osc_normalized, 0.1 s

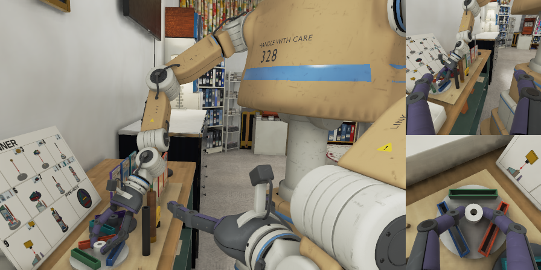R 503 -169 837, 65 27 -71, 38 -92 0, 21, tips 0 -18 146, 0 19 146. L 382 137 1039, -26 -96 -7, -97 26 1, 126, tips 0 75 146, 0 -74 147. Base. Camera 632 474 1223, -53 -83 -18, -85 53 3

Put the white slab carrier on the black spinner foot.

[0.000, 0.000, 0.061, 0.000, 0.000, 0.000, 0.92, 0.000, 0.000, 0.000, 0.000, 0.000, 0.000, 0.000, 0.000, 0.000, 0.000, 0.000, 0.000, -1.00, 0.000, 0.000, 0.000, 0.000, 0.000, 0.000, 0.000, 0.000, 0.000]
